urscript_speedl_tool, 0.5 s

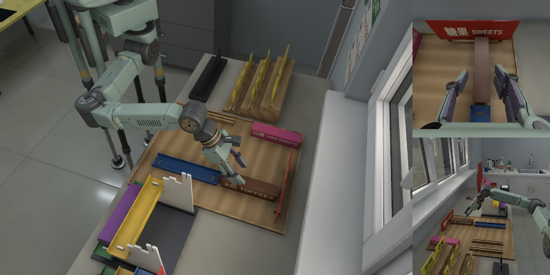R 102 805 539, 57 80 -19, -33 0 -94, 54. Base. Camera 897, 0 76 64, 100 0 0

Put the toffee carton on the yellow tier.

speedl(in_tool([0.001, 0.001, 0.048, -0.01, 0.01, -0.01]), a=5)
rq_move(139)
set_base([0.000, 0.000, 0.000])
